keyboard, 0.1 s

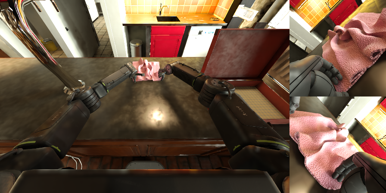R 130 523 605, -3 100 6, -31 -7 95, 22, tips 12 18 105, 18 52 106, 3 54 105, -10 55 102, -23 57 92. L -79 523 585, 0 100 7, 4 7 -100, 24, tips 13 -20 105, 18 -57 105, 4 -56 105, -11 -55 102, -24 -57 92. Base. Head 0 52. Camera 538, 0 79 62, 100 0 0

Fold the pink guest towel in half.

R> x12 thumb 0 1 0 index 0 -2 1 middle 0 -2 0 ring 0 -2 0 little 0 -3 0 L> x11 thumb 0 -2 -1 index 0 1 0 middle 0 2 0 ring 0 2 0 little 0 2 0
